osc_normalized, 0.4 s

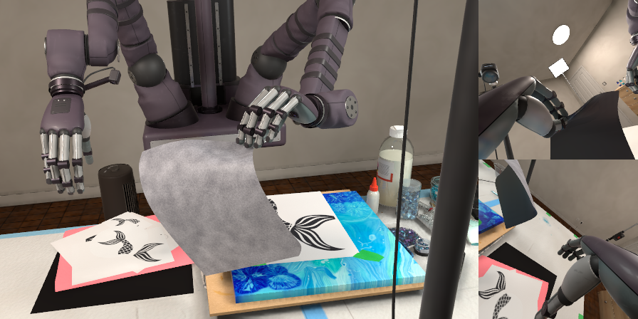R 628 -300 226, 0 0 -100, 100 0 0, 114, tips 15 -24 137, 21 109 141, 4 109 141, -13 110 136, -28 111 118. L 755 6 308, 53 -72 -44, -27 36 -90, 0, tips 14 -34 140, 22 -45 142, 4 -43 141, -13 -42 136, -27 -45 121. Camera 1434 -99 549, -92 12 -37, 15 99 -4

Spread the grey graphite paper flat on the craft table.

[0.000, -0.002, -0.001, 0.000, 0.000, 0.000, -1.00, 0.000, 0.000, 0.000, 0.000, 0.000, 0.000, 0.000, 0.000, 0.000, 0.000, 0.000, 0.000, 0.000, 0.000, 0.000, 0.328, -0.483, -0.106, -0.011, -0.012, 0.159, 1.00, 0.000, 0.000, 0.000, 0.000, 0.000, 0.000, 0.000, 0.000, 0.000, 0.000, 0.000, 0.000, 0.000, 0.000, 0.000]
